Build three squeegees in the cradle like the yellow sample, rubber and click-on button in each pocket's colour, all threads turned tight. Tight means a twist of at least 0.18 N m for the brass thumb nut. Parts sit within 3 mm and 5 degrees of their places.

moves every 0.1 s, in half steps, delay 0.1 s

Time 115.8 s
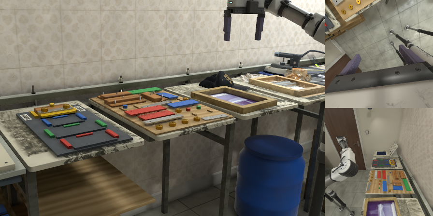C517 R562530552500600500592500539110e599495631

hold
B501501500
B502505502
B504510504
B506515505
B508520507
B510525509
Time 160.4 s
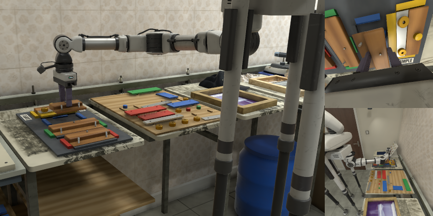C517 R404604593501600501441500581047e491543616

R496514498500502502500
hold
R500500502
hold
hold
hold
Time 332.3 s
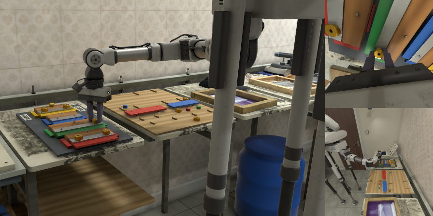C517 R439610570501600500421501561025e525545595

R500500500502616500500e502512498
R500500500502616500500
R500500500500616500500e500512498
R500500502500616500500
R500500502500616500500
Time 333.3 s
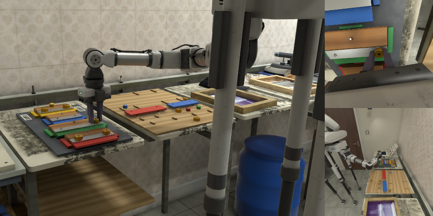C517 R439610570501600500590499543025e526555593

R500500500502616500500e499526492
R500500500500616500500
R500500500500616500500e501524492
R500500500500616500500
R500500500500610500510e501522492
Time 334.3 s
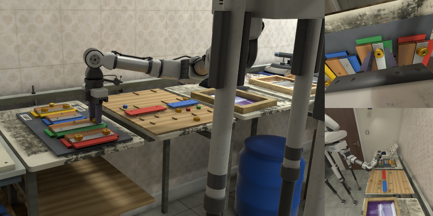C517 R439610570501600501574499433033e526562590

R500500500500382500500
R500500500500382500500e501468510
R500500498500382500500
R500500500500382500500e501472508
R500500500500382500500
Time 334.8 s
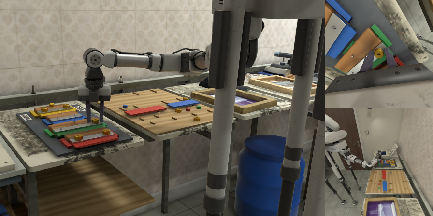C517 R439610569501600501596499529033e526555593

R500498500500382500500e497476506
R500500498500382498500
R500500500500382498500e497472506
R500500500500382500500
R500498500500382500500
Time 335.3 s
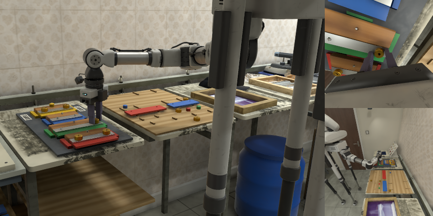C517 R439610570501600501514499599033e526549594

R500500498500382500500e500480504
R500502500500382498500
R500500500500382498500
R500500500500382500500e498484502
R500500500500382500500
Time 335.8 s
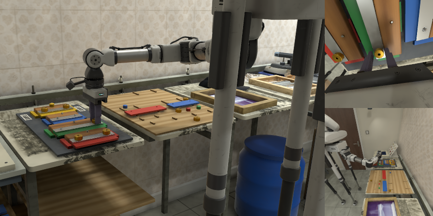C517 R439610570501600501428500570033e525545595

R500500500500382500500e498482502
R500500498498382500500
R500500500500382500500e500482502
R500500500500382500500
R500500500500382500500
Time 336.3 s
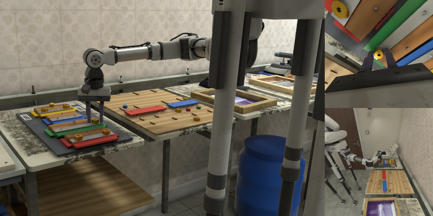C517 R439610570501600501403501474033e525541595

R500500500500382500500e496490500
R500500500500382500500
R500498500500382500500e494486499
R500500500500382500500
R500500500500390500500e496490500
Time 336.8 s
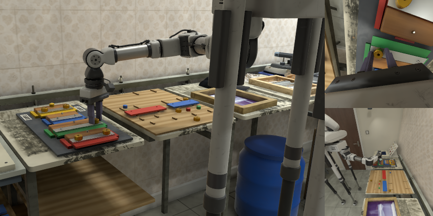C517 R439610570501600501473501404033e525538595

R500502500500428500500
R500500500
hold
hold
R500500500500506500467
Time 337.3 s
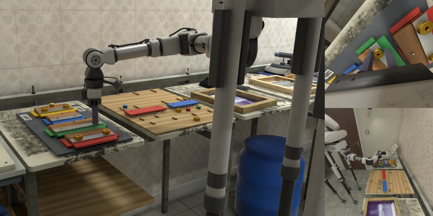C517 R439610570501600501515501401033e525538595

R500500500500518500500
R500500500500554500500e498502500
R500500500500590500500
R500500500500610500500e500504500
R500500500500616500500
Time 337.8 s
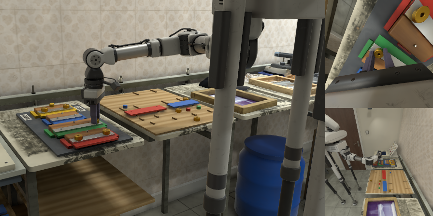C517 R439610570501600501471501404025e525539595

R500500500500616500500
R500500500500616500500e504510500
R500500500500616500500
R500500500500616500500
R500500500500616500500e500514498
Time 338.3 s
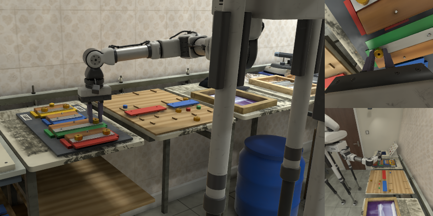C517 R439610570501600500401501485025e525542595

R500500500500616500500
R500500500502616500500e500512498
R500500500502616500500
R498500500500616500500e500514498
R498500500500616502500
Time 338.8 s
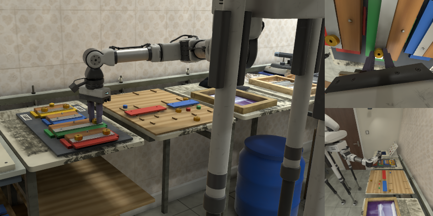C517 R439610570501600501428500569025e525546595

R500500500500616502500e502514498
R500500500500616500500
R500500500500616500500e504514498
R500500502500616500500
R500500500500616500500
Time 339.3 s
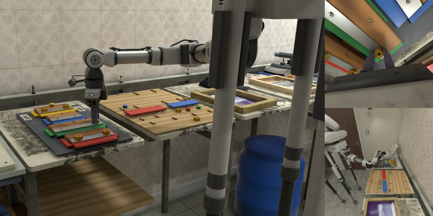C517 R439610569501600500521499598025e526550594

R500500502502616500500e502520496
R500500500502616500500
R500500502502616500500e502518496
R500500502500616500500
R500500502500616500500e501522494
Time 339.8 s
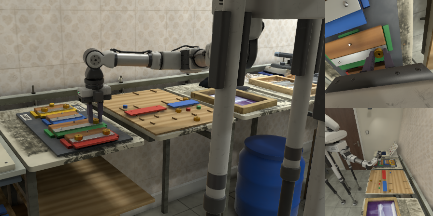C517 R439610570501600500594499534025e526556593

R500500500500616500500
R500500500500616500500e501526492
R500500500500616500500
R500498500500610500510e501526490
R500498500500578500508
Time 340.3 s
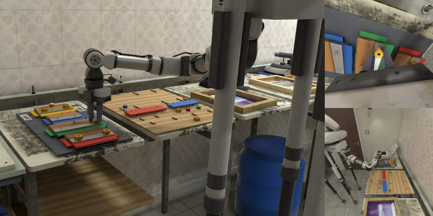C517 R439611569501600500578499438025e526563590

R500498500500532500500
R500498500500468500500
R500500500500414500500e503474510
R500502500500386500500
R500500500500382500500e503468512
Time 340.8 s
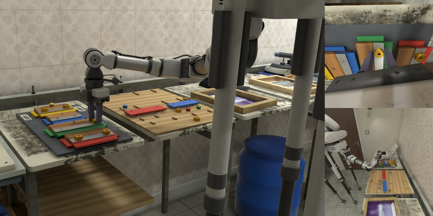C517 R439610570501600500591499458033e526560591

R500500498500382500500
R500500500500382500500e501474508
R500500500500382500500
R500500500500382500500e501470508
R500500500500382500500
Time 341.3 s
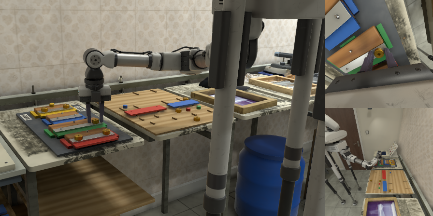C517 R439610570501600501588499548033e526553593

R500498500500382500500
R500500500500382500500e498480504
R500500498500382498500
R500500500500382498500e498478504
R500500500500382500500
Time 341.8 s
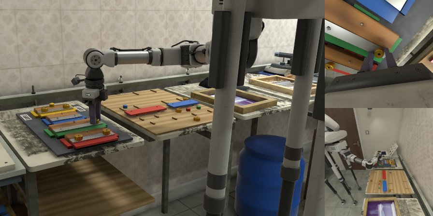C517 R439610570501600501503499600033e526548594

R500500500500382500500e500478504
R500500500500382500500
R500500500500382500500e496482502
R500500498500384500500
R500500498500382500500e498482502
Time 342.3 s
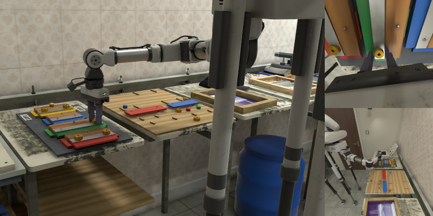C517 R439610570501600501416500554033e525544595

R500500498500382500500
R500500500500382500500
R500500500500382500500e500484502
R500500502500382500500
R500498500500382500500
